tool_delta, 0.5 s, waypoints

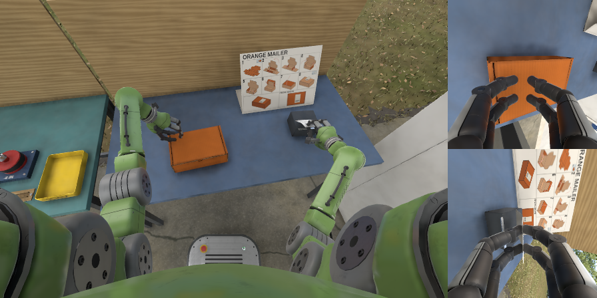R 387 663 495, -7 47 88, -4 -88 47, 0, tips 18 -4 145, 18 6 146, -18 6 145, -18 -4 145. L -210 685 467, 41 91 10, 88 -42 21, 14, tips 18 15 147, 18 -15 147, -18 -15 147, -18 15 147. Base. Head 0 60. Camera 1600, 0 87 50, 100 0 0

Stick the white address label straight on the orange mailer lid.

R620503497499500500500t500507496i500484492m500486493r500511495 L500499499500499501500t500500500i500500500m500500500r500500500 B500500500 E501500
